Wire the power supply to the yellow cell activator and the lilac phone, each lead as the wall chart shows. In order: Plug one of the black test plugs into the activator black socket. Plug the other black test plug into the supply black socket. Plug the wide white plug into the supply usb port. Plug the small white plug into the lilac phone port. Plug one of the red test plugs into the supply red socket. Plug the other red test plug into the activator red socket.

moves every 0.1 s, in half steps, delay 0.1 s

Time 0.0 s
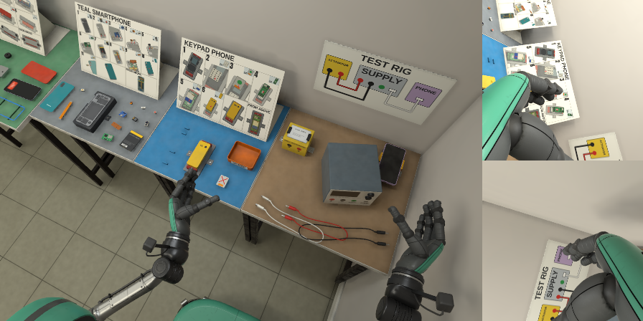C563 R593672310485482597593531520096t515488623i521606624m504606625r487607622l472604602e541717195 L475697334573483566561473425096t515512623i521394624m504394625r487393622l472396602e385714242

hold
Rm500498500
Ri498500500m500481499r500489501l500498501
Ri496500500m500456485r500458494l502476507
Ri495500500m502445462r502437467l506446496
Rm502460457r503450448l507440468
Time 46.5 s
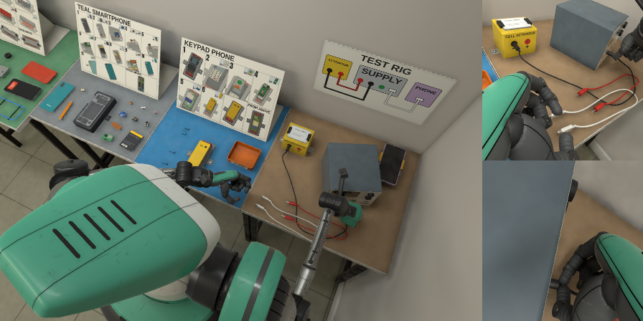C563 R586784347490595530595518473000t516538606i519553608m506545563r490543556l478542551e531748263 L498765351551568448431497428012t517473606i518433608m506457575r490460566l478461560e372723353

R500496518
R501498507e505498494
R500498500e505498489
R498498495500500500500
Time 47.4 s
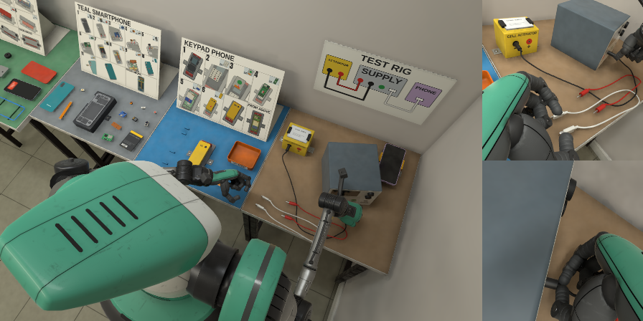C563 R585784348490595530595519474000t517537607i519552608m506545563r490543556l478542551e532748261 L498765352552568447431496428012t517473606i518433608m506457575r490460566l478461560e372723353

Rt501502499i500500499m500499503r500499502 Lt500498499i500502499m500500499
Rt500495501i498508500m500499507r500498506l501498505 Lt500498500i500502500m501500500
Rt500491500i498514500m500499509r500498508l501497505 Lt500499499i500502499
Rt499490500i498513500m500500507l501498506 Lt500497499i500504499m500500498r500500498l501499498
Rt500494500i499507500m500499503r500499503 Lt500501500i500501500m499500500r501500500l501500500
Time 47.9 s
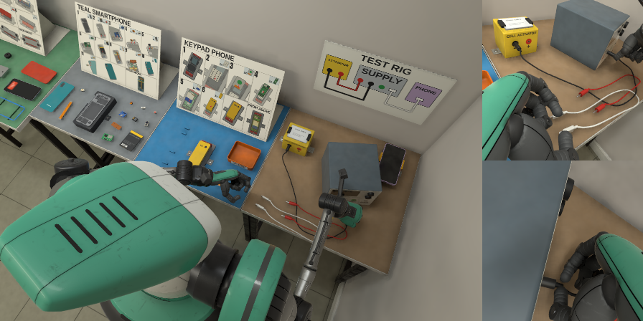C563 R586784347490595530595519474004t518533607i518560608m507543570r490541562l479540555e531748261 L498765352552568447431496428009t517471606i518436607m507457574r490460566l478461560e372723353

Rt500498500m500500502r500500502 Lt500498500i500502500m500500499r500500499l500500499
Rl500500501 Lt500501501i500498501m500500501r500500501l500500501
Rr500500501l500500501 L500502500502500501500
L506516501508498506500
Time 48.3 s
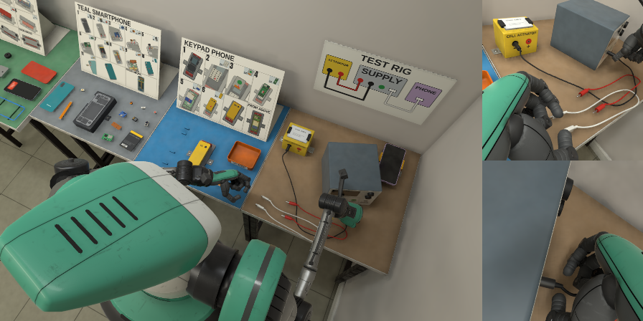C563 R586784347490595530595519474013t517527607i517567608m507543574r490541566l479539559e531748261 L498765352551568448431497428007t517469606i518437607m506457573r490460565l479461559e372723353

R501496498 L513532504515494514500
R502482487 L518536504521492521500e537532493
R504466478504498500500 L519528503523492525500
R516462481512486499500 L519520503524492528500
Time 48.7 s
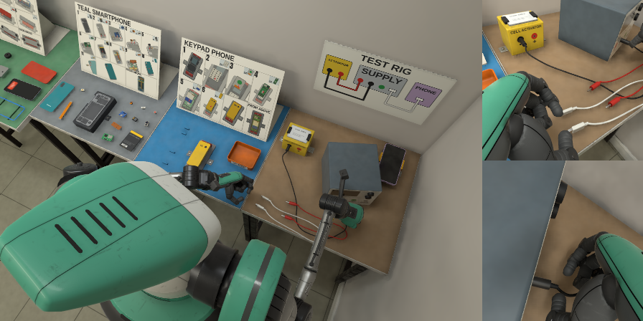C563 R586781345490595531595519474013t517527607i517567608m507543574r490540566l479539560e532747260 L501772353545579458434497425009t517470606i518436608m506457574r490460566l479461559e376728352

R529466490520476501500 L517516502526490528500
R539474497523470503500 L513514502526490528500
R545474500522470504500 L510514503524492528500
R558468495518468509500 L507514504523492529500
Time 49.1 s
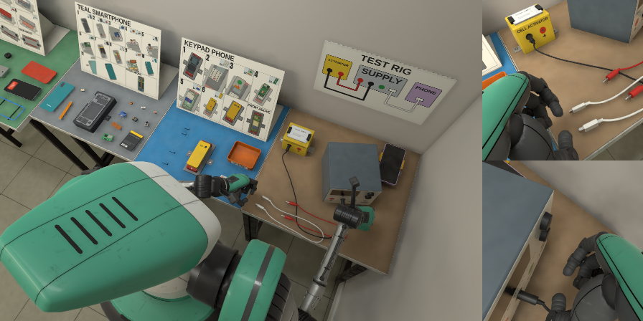C563 R592775344482589541597522494013t517527607i517567608m507543574r490540566l479539560e534746252 L503776354529593476440499420009t517470606i518436608m506457574r490460566l479461559e387734351

R569462491514468512500 L505516503523490529500
R559458498514468513500 L507522499522490528500
R539458508515468514500 L510530498518492527500
R518466513514472512500 L513532495512496517500e546506498
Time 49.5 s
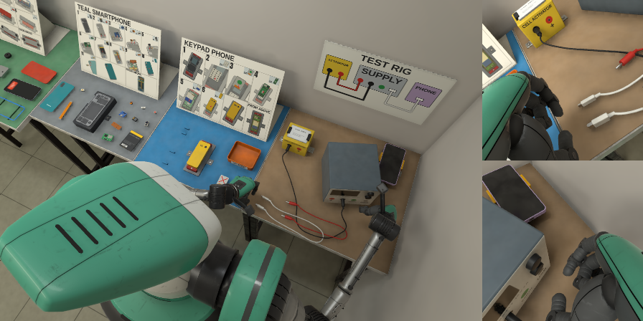C563 R603767343464583544593529520013t517527607i517567608m507543574r490540566l479539560e544741251 L504780355510599493445500416009t517470606i518436608m506457574r490460566l479461559e398738350

R508474515512480508500 L514528494505498507500
R502484510506490505500 L507518495
R499494502502496501500
hold
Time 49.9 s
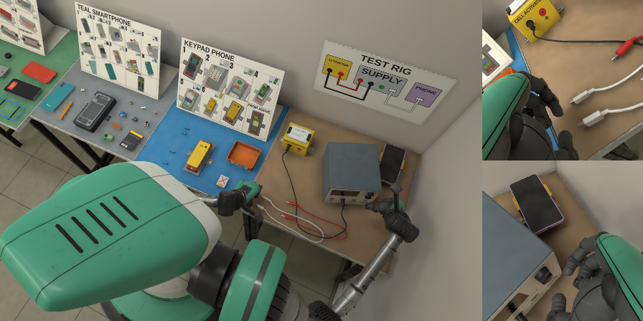C563 R605762346454577544588533534013t517527607i517567608m507543574r490540566l479539560e550738253 L506785355505600497447500415009t517470606i518436608m506457574r490460566l479461559e405739349

hold
L501500498
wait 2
R500502500
hold
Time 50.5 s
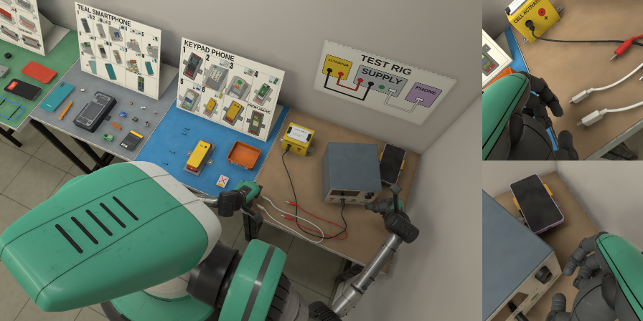C563 R605762346455577544588532534013t517527607i517567608m507543574r490540566l479539560e550738253 L506786354505600497446500416009t517470606i518436608m506457574r490460566l479461559e405739349

R500500500
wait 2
Rt500499501i500501502
Rt501494508i499509510m499501511r500499505l500500501
Rt501480516i500523517m498512532r499501525l501498514
Rt501470515i502531513m498542546r497526549l499510538
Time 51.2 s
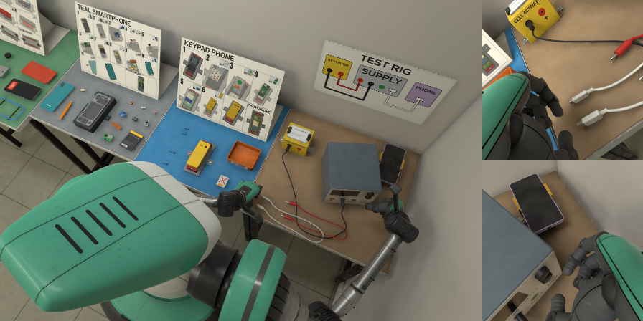C563 R605762346455577544588532534016t518525609i517570612m506543577r491540567l479539560e550738253 L506785354505600497446500416009t517470606i518436608m506457574r490460566l479461559e405739349

Rt498469507i504524505m498554537r495561548l493542546
Rt498481501i504512500m500544516r498560527l492562527
Rt497492499i503506499m500526502r501534505l495550505
Rt498497499r501515498l499526493
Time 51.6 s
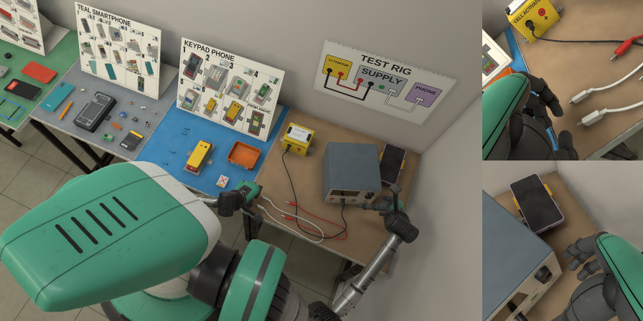C563 R605762346455577544588532534093t517491624i520602625m504594626r486592624l473577610e550738253 L506785354505600497446500416009t517470606i518436608m506457574r490460566l479461559e405739349

Rm500506500l500510495
Ri500501500
R500508509
R499516520
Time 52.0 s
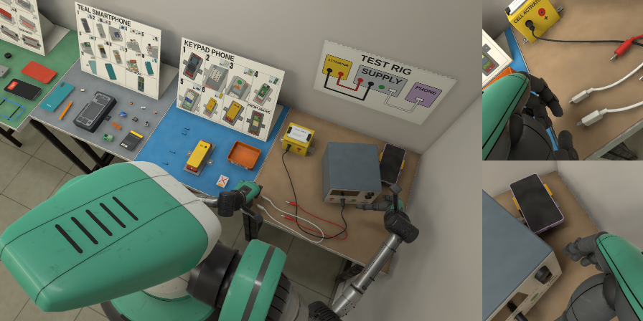C563 R605762346455577544588532534096t515488623i521606624m504606625r487606622l472602604e550738253 L506785354505600497446500416009t517470606i518436608m506457574r490460566l479461559e405739349

R498522528
R498524530499498502500
R495518529
R493512523
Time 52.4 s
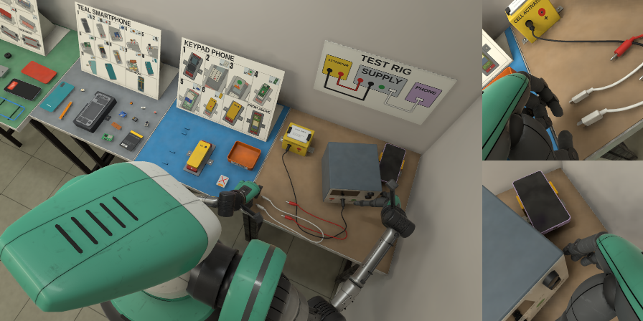C563 R604767351454577544588533535096t515488623i521606624m504606625r487606622l472603603e550739257 L506785354505600497446500416009t517470606i518436608m506457574r490460566l479461559e405739349

R489506513
R485502504
R482500500e495502488
R482500500
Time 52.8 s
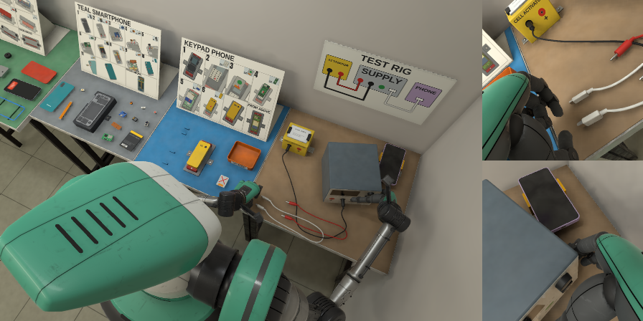C563 R602768354454577543588533535096t515488623i521606624m504606625r487606622l472603603e550739259 L506785354505600497446500416009t517470606i518436608m506457574r490460566l479461559e405739349

R482500500500500500500
R478500500i500495502
R476500499i500493503m500497501
R473500500i500490504m500495501
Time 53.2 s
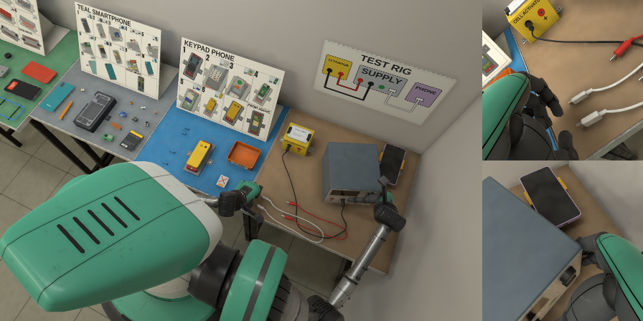C563 R600768354455578544588532534096t515488623i521612621m504611624r487607622l472603603e548740257 L506786354505600497446500416009t517470606i518436608m506457574r490460566l479461559e405739349

R469500500i500487505m500492501
R464500500i500485506m500491502
R464500500i501483506m501490502r501499500
R467502504i501481507m501488502
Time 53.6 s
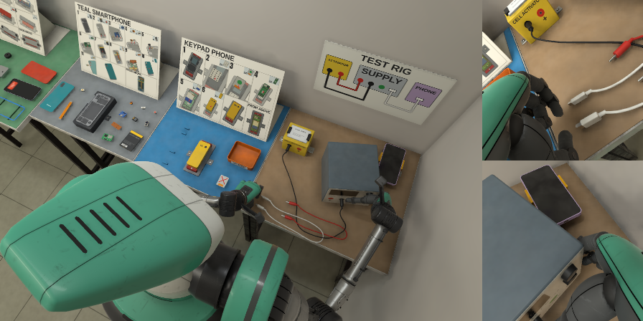C563 R599768353456578544589532533096t515488623i520614620m503612624r487608621l472603603e547740256 L507786354504600497446500416009t517470606i518436608m506457574r490460566l479461559e405739349

R471502506i502480507m501488502
Ri502480507
Ri503479506m502489502
Ri503479506m502489502
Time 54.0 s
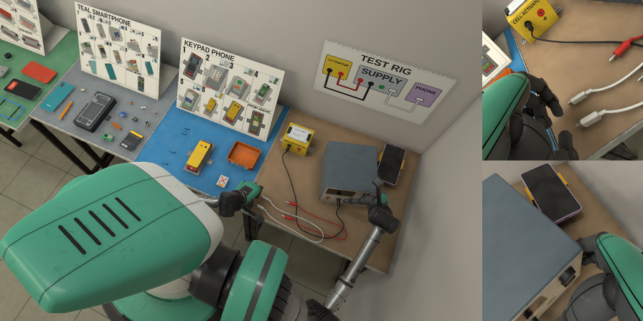C563 R597768353456578545589531532096t515488623i519611622m503609625r488607621l472603603e546741255 L507786354504600497446500416009t517470606i518436608m506457574r490460566l479461559e405739349

Ri503478506
Ri501495502m501498501
Rm501493502r500498501
Ri498495502m501462494r499475501l501491504
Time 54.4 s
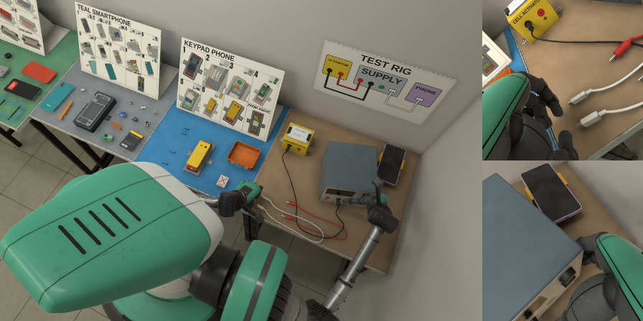C563 R597768353456578545589531532096t515488623i519612621m503610625r488607621l472603603e546741255 L506786354505600497446500416009t517470606i518436608m506457574r490460566l479461559e405739349

Ri497492503m503438472r501445484l504462504
Rm504435456r502436458l507440482
Rm506453455r503456447l505450457
Ri499500500m503483471r501488464l503478457
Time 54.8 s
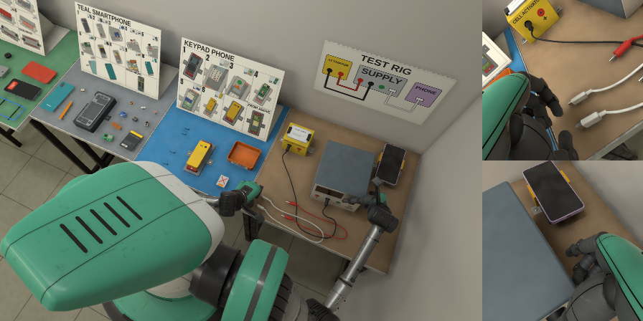C563 R596769353455578544588532534077t515488623i516606624m505553593r489544593l477548597e546741255 L507786354504600497446500416009t517470606i518436608m506457574r490460566l479461559e405739349

Rm501495488r501499485l500498477
Rm500496491r500500495l501500494
Rm500496492r500500498l501500498
R487492503t500510502i500495502m500496495r500500498l500500496
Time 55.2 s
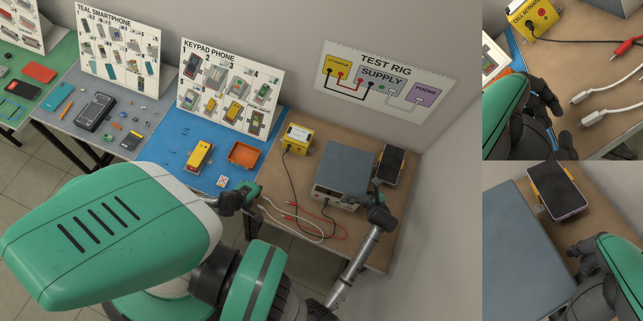C563 R595769354454577543588533535074t515488623i515606624m506547577r490540567l479539563e546741255 L506786355505600497446500416009t517470606i518436608m506457574r490460566l479461559e405739349

R481492502t500515502i500490502m500497498r500500499
R476492504t500515499i500489502
R472494506t500511494i500488498
R470496507t501507493i500490493
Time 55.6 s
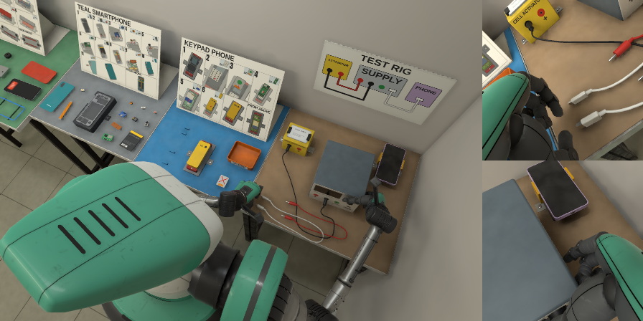C563 R594769353454577544588533535053t514503624i515595626m506547576r490540566l478539560e545741255 L506786354505600497446500416009t517470606i518436608m506457574r490460566l479461559e405739349

R469496509t501498501i500490487
R472494511i500491489
Rt502515499i501490505r500500499l501500499
R484494510t501518494i501495509m500498498r500500497l501501498
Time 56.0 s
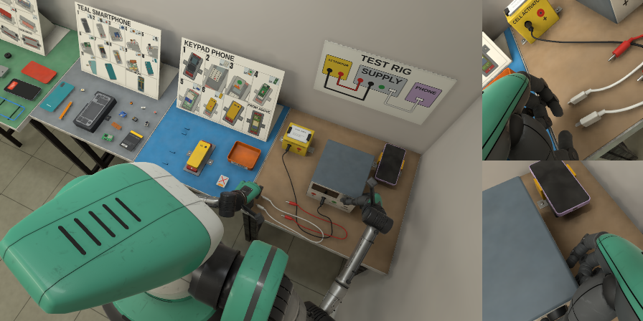C563 R591769353454577544588533534046t515503623i515582614m506546575r490540566l478539560e544742254 L507786354504600497446500416009t517470606i518436608m506457574r490460566l479461559e405739349

R496496507t501509495i501501508
R511502505i502498502l500501498
R526502502t503502499i502497501m501499498l500500499
R530496488t503504499m501499498
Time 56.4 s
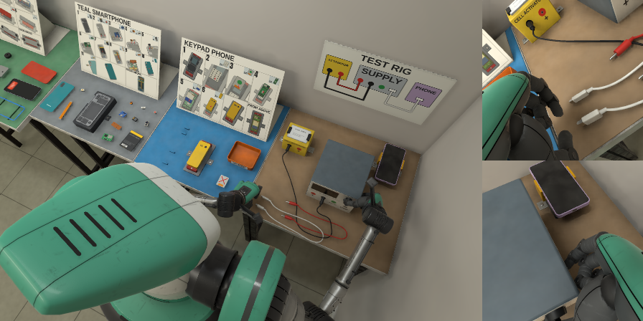C563 R592768353454577543588533535039t513510619i515583623m506545573r490540563l479540557e544741254 L505785354505600497447500415009t517470606i518436608m506457574r490460566l479461559e405739349

R523484467t503508498i500498500m500499498
R508474448t502508498i500498500m500499498r500501499 L511508496
R492470438505504498500t501505499i500497500l500500499 L523526485
R483470438513508495500t500503500i500496500m500500499 L526536479
